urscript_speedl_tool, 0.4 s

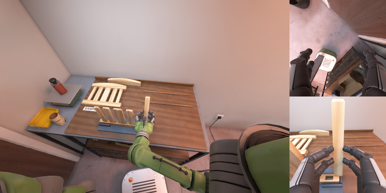R 7 572 317, 11 37 92, 99 0 -12, 19, tips 19 -16 146, 18 19 146, -18 19 146, -18 -17 145. L -636 584 -179, 0 100 0, -52 0 85, 126, tips 18 74 147, 18 -74 147, -18 -74 147, -18 74 147. Base. Camera 744, 0 78 63, 100 0 0

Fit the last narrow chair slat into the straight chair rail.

speedl(in_tool([-0.029, -0.065, -0.048, 0.01, 0.65, -0.01]), a=5) # right
rq_move(247) # right
set_thumb([0.000, 0.000, 0.000]) # right
set_index([0.000, 0.000, 0.000]) # right
set_middle([0.000, 0.000, 0.000]) # right
set_ring([0.000, 0.000, 0.000]) # right
speedl(in_tool([0.001, 0.001, 0.001, 0.00, 0.00, 0.00]), a=5) # left
rq_move(0) # left
set_thumb([0.000, 0.000, 0.000]) # left
set_index([0.000, 0.000, 0.000]) # left
set_middle([0.000, 0.000, 0.000]) # left
set_ring([0.000, 0.000, 0.000]) # left
set_base([0.000, 0.000, 0.000])
